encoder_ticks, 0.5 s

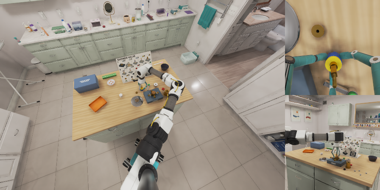R joints 47 94 -50 82 -87 84 -111, 409 -628 899, 0 1 -100, 18 -98 0, 31, tips 0 -19 199, 19 12 199, -20 12 199. Torso joints 326. Base. Head -59 58. Camera 58 -72 1837, 27 -45 -85, -85 -52 0
2578,3112,1485,2976,1062,3003,781,31,0,-19,199,19,12,199,-20,12,199,326,0,0,2048,1380,2709

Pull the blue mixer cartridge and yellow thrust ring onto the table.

2583,3111,1493,2975,1060,3018,784,35,0,-22,199,21,13,199,-23,14,200,326,0,0,2048,1380,2709
